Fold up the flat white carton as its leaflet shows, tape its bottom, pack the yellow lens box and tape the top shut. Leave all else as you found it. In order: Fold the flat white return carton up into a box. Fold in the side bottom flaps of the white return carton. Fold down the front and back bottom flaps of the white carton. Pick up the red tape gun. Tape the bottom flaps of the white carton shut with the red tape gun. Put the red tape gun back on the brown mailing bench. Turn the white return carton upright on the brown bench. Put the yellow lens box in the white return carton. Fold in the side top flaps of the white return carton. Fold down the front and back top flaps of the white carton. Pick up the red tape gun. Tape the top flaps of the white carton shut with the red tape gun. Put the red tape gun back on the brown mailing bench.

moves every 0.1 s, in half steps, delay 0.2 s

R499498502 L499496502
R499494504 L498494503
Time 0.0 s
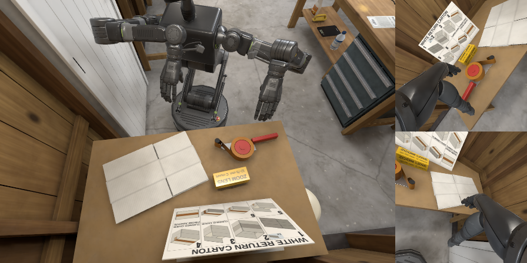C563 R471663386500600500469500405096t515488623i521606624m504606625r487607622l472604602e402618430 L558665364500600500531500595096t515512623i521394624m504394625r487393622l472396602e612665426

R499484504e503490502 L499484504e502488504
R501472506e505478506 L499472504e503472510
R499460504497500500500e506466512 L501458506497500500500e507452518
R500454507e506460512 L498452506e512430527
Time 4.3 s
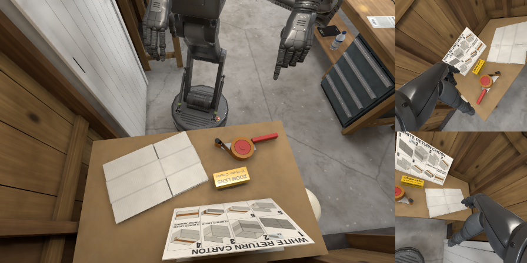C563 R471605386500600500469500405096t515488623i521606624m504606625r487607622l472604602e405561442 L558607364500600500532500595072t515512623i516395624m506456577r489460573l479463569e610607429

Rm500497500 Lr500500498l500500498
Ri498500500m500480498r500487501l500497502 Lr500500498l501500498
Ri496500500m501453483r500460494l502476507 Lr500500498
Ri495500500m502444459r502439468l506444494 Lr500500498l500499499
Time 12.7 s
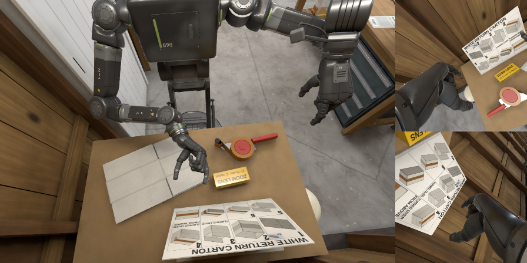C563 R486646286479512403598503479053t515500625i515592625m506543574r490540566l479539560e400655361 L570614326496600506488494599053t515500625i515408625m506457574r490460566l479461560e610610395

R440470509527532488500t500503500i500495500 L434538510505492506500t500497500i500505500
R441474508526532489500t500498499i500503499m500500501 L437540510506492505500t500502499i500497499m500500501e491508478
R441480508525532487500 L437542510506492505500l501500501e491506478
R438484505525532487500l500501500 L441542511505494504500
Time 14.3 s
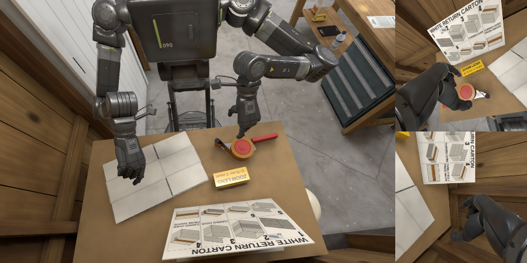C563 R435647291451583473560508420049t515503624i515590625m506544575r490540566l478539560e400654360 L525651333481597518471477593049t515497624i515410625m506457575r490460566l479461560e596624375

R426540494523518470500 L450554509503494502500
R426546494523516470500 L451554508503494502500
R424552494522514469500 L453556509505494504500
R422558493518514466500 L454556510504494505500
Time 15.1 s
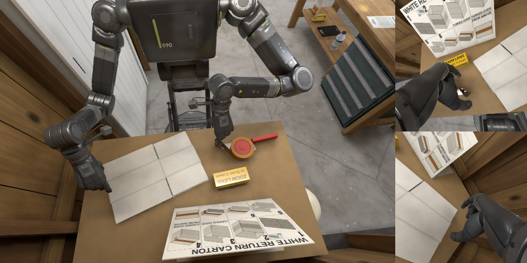C563 R407668289491599507546510412049t515503624i515590625m506544575r490540566l478539560e391659371 L506673336475594521465471589049t515497624i515410625m506457575r490460566l479461560e583640371

R427592490507508465500 L461562508503494502500e470530502
R431598488506506466500 L461560508502496504500e469530504
R434600487503506467500 L461562508502496504500e467534507
R439594488503506470500 L464558508503496502500e471530505
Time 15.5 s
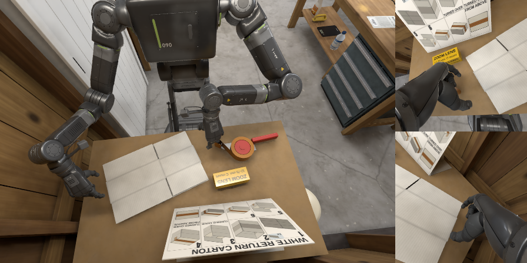C563 R394687287516598513544505410049t515503624i515590625m506544575r490540566l478539560e388659374 L497686338472593523462468587049t515497624i515410625m506457575r490460566l479461560e576646371

R460562492501504478500 L475536506503496502500
R484524498 L492512504
hold
hold
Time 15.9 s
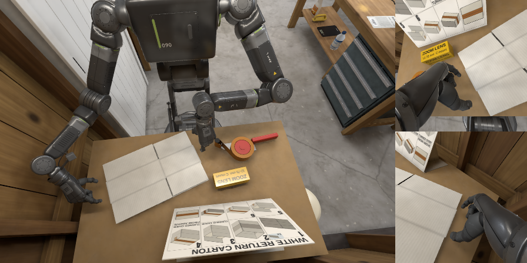C563 R386700285532594514542500409049t515503624i515590625m506544575r490540566l478539560e387656370 L492694338471593524461466585049t515497624i515410625m506457575r490460566l479461560e572651372

L503498502
hold
hold
R504498501
hold
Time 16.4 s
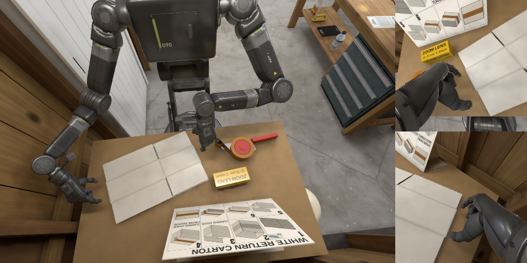C563 R386700286532594514542500409049t515503624i515590625m506544575r490540566l478539560e387656371 L492694338470593524461466585049t515497624i515410625m506457575r490460566l479461560e572651372

hold
hold
R502522501 L500526500
R504546501 L498552499
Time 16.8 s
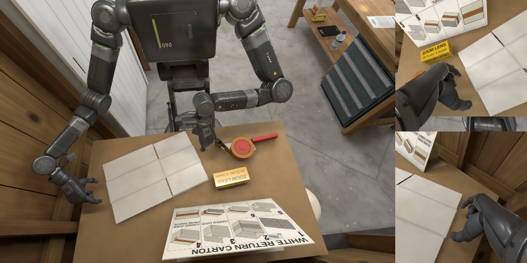C563 R386700285531594514541500409049t515503624i515590625m506544575r490540566l478539560e387656371 L492694338470593524461466585049t515497624i515410625m506457575r490460566l479461560e572651372

R508560499 L498570499
R507554498 L498564499
R504534498 L500542500
hold
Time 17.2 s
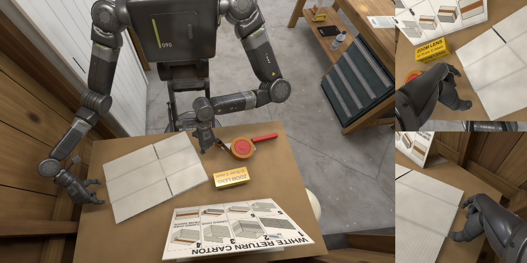C563 R387709285532594514542500409049t515503624i515590625m506544575r490540566l478539560e388656369 L492704338471593524461465585049t515497624i515410625m506457575r490460566l479461560e571654375

R502498501
hold
hold
hold
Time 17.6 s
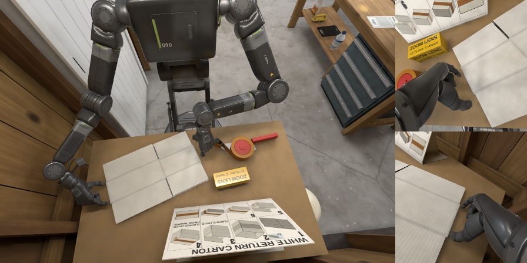C563 R387712285531594514542500409049t515503624i515590625m506544575r490540566l478539560e389656369 L491708338470593524461466585049t515497624i515410625m506457575r490460566l479461560e571655376

hold
hold
L503496502
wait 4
R502502501
R502506501
R502508501
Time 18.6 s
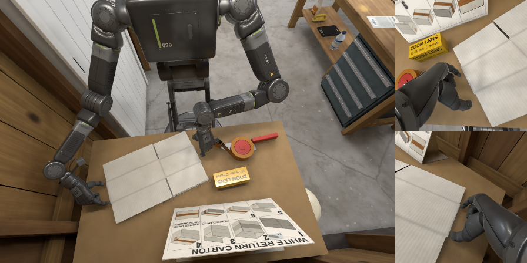C563 R387712285531594514542500409049t515503624i515590625m506544575r490540566l478539560e389656369 L492707338470593524461466585049t515497624i515410625m506457575r490460566l479461560e571655376

R502506501
R502508501
R502508501
R502508501
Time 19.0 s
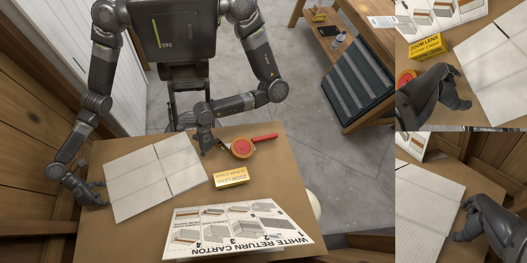C563 R387714285531594514541500409049t515503624i515590625m506544575r490540566l478539560e389656368 L492707338470593524461466585049t515497624i515410625m506457575r490460566l479461560e571655376

R500496503
R502496504
Rt499501501
hold
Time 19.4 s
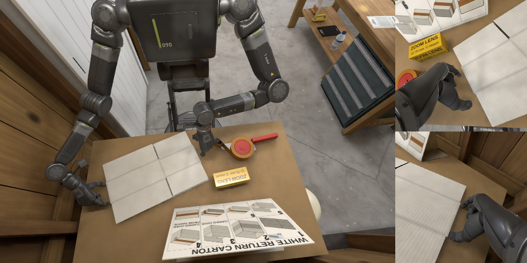C563 R387715285531594514542500409050t516503624i515590625m506544575r490540566l478539560e389655368 L492707338470593524461466585049t515497624i515410625m506457575r490460566l479461560e571655376

hold
hold
R500494503499498502500 L502510501
R502492501t500500499 L501520498
R509498505 L497522498
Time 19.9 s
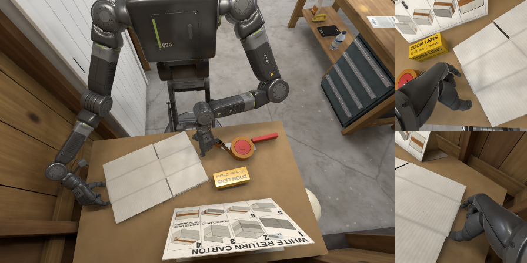C563 R387715285531594514542500409049t515503625i515590625m506544575r490540566l478539560e389656368 L492707338470593524461466585049t515497624i515410625m506457575r490460566l479461560e571655376

R515504509 L491514495
R515506509 L484506495
L484500495
R505502504t500500501 L482498494
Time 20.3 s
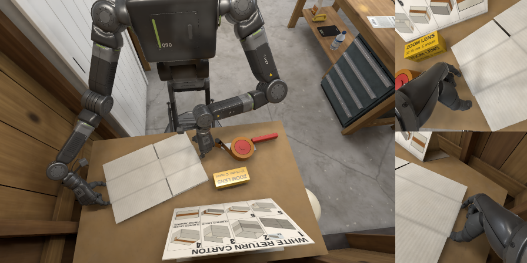C563 R389715285531594514542500409049t515503624i515590625m506544575r490540566l478539560e390657370 L490711337470592524461466585049t515497624i515410625m506457575r490460566l479461560e569656376

Ri500500501 L480498493499500502500i501499501
Rt501500501
Li504499501
Rt502500500 L491500498i505500501
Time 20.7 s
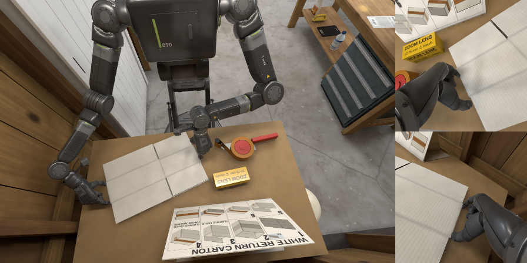C563 R388715286530594514542500409049t513503625i514590625m506544575r490540566l478539560e390657370 L488711335471593523459466585049t515497624i512410625m506457575r490460566l479461560e566657375

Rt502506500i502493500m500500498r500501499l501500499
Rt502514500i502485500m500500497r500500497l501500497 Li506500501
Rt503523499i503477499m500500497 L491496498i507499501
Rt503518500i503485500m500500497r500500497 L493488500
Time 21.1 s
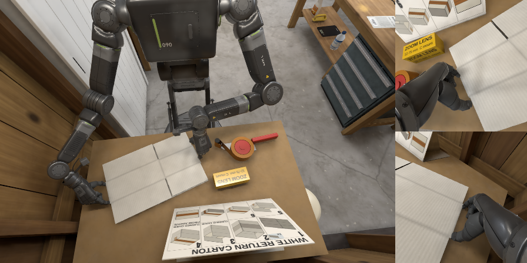C563 R388715286530594514542500409046t513504624i513587625m506544573r490540565l479539559e390657370 L488711335471593523459467585049t515497624i512409625m506457575r490460566l479461560e566657375

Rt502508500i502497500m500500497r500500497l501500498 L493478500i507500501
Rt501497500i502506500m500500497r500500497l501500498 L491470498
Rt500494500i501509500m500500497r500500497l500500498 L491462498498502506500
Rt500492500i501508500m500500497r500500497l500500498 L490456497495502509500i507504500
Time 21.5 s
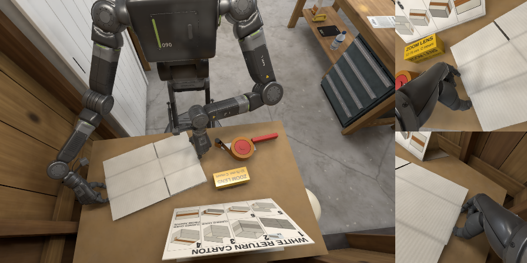C563 R388715285530594514541500409029t515516625i514576625m506544569r490540562l479540556e389657370 L488709335471593523459466585050t515497624i514407625m506457575r490460566l479461560e566656374

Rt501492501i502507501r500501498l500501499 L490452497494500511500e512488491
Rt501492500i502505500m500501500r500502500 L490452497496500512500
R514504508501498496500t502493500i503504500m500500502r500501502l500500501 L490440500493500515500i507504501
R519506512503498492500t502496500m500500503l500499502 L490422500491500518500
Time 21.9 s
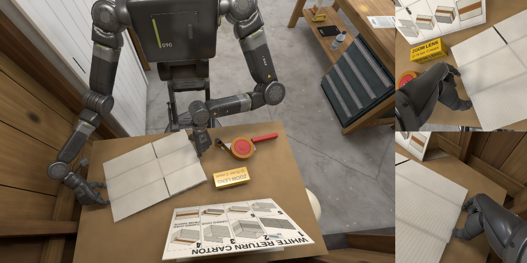C563 R388715285530594513541500409041t513509625i512586625m506544567r490540559l479540554e390657370 L487701335467592521458466584050t515497624i514408625m506457575r490460566l479461560e567655373

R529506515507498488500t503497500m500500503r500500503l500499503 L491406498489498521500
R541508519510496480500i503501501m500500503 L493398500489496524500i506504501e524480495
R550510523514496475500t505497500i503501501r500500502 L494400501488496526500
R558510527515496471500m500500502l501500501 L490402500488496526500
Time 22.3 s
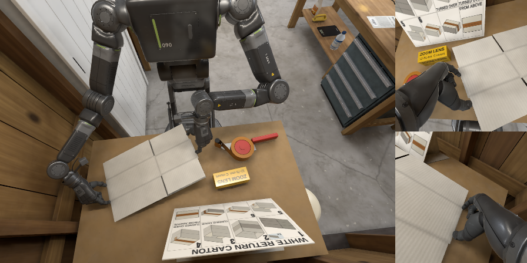C563 R390714286536592515541499409044t510507624i512589625m506544570r490541562l478539557e390657369 L487685335456589514458466584049t515497624i515409625m506457575r490460566l479461560e571652373

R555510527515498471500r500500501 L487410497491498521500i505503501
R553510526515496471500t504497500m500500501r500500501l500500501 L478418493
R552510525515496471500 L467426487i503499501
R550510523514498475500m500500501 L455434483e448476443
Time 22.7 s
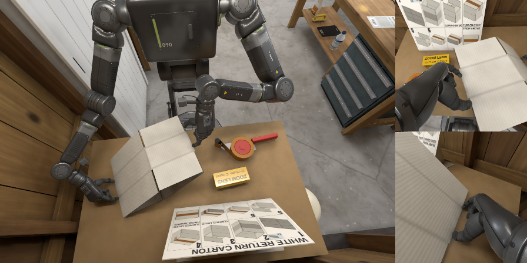C563 R400714291554581524542499409046t511505624i513588625m506544572r490541564l479539558e392657368 L484665334445584506459467585047t515497624i519414626m506457575r490460566l479461560e571649370

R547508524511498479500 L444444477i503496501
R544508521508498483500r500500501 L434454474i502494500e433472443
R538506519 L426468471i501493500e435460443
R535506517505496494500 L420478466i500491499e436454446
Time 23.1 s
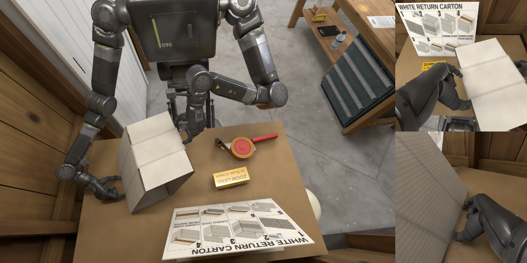C563 R405714293562573527541499409046t511505624i512589625m506544573r490541564l478539558e393657368 L475654330445583506459468586046t515497624i520416627m506457575r490460566l479461560e560644359

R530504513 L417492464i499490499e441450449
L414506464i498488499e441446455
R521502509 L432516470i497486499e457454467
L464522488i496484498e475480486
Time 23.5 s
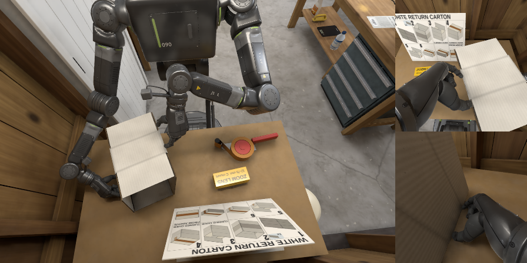C563 R408714295563572528541500409046t511505624i512589625m506544573r490541565l478539558e395659369 L459648322445583505460469586045t515497624i521417626m506457575r490460566l479461560e548632348

L491524498i495482498
Rt501499500i501501500m500500501r500499501l500500501 Li497498499
Li498505501
R500496503498500499500m500500501 Li499505501
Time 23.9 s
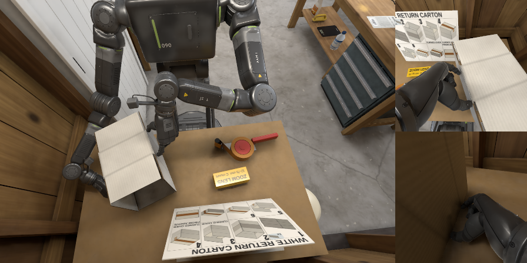C563 R410715295564571530542500409048t515503624i515590625m506544573r490541565l478539558e396660370 L455651320445583507461466586053t515497624i516401624m506457575r490460566l479461560e545630346

R499496502i500501500 Lt500495501i500508502m500500499r500500499l500500499
Lt500491501i500510501m500500497r500500497l500500497
Lt501490501i501510501
Lt501492500i501508500m500500497r500500497
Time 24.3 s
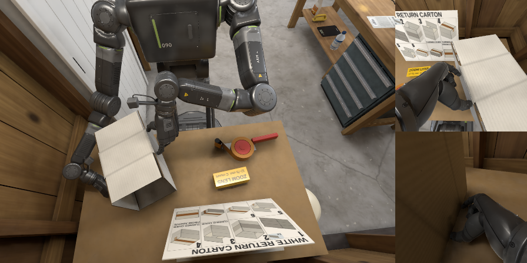C563 R410715296564571530542500409049t515503624i515591625m506544574r490540566l478539559e396660370 L455651320445583508461466585045t515494625i515410626m506457574r490460565l479461559e545630346

Lt500498500i500503500m500500497r500500497l501500497
Lt500503500i500500499m500500497r500500497
Lt500506500i500497500m500500497r500500497
Lt500506500i500496500r500499499l500499499
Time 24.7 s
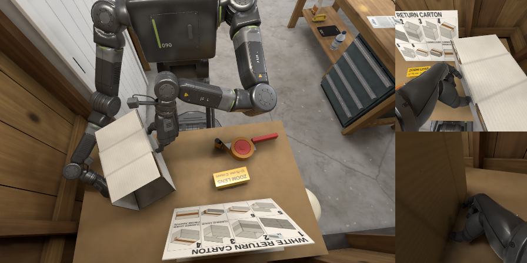C563 R410715296564571530542500409050t515503624i515591625m506544574r490540566l478539559e396660370 L455651320445583508461466585036t515488625i515417626m506457570r490460561l479461555e545630346

R502496501 Lt500505500i500496500l500499500e504488495
R503496500502502501500 L502498501i500497500m500500501r500499501l500500501
Lm500500502r500499502l500501502
R503498502 Lt500502500i500498500m500500503r500500502l500501502
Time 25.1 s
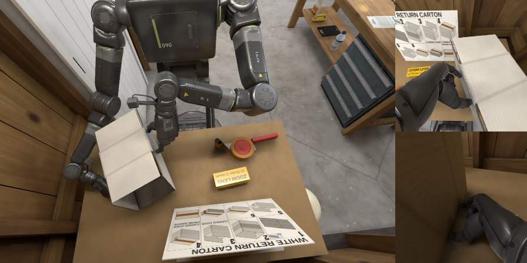C563 R410715295564571530542500409050t515503624i515591625m506544574r490540566l478539559e396660370 L455650320445583508461466586044t515494625i515413626m506457568r490460561l479460555e546628345

Lt500501500i500499500m500500503r499500502l500500502
Lt500497500i500503500m500500501
Rt501500501 Lt500493500i500507500m500500498r500499499l500499499
Lt501490500i501510500m500500497r500500497l501499498
Lt501495500i501505500m500500497
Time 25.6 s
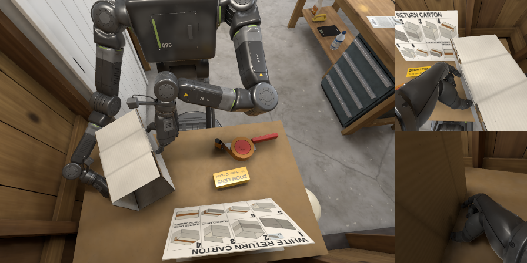C563 R410715295564571530542500409050t514503624i515591625m506544574r490540566l478539559e396660370 L455651320445583508461466586045t515494625i515412626m506457571r490459563l479460557e546628345

R503496502 Lt500501500i500499500m500500497r500500497l500499498
Lt500504500i499494500l500500498
Lt500505500i499494500m500499499r500499499l500500499
Lt501505500i500495500m500500501r500500501l500501501
